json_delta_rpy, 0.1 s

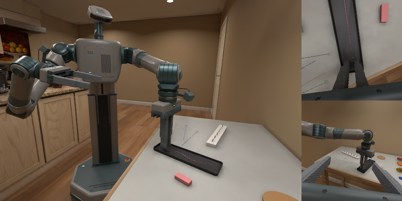R 619 -4 241, 22 95 -20, 97 -24 -9, 128. L 779 253 24, 0 0 -100, 60 -80 0, 15. Camera 1265 58 304, -94 26 -22, 26 97 2

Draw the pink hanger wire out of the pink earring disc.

{"left": {"position": {"x": -3.4, "y": 1.0, "z": 11.0}, "rotation": {"roll": 0.5, "pitch": -0.1, "yaw": -2.6}}}
